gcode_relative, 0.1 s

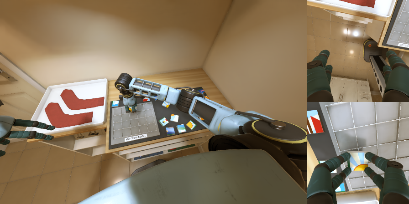R 494 -30 74, -1 -1 -100, -94 33 1, 29, tips 19 -23 131, 19 22 130, -19 22 130, -19 -23 130. L 363 331 282, 0 0 -100, 0 -100 0, 112, tips 19 66 131, 19 -66 131, -19 -66 131, -19 66 131. Base. Camera 121 -25 632, 54 -21 -82, -37 -93 0

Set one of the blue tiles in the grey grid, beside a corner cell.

T1 G91 G1 X6.2 Y10.7 Z-3.7 A0.1 B-0.1 C1.9 S13.9
T2 G91 G1 X0.0 Y0.3 Z-0.1
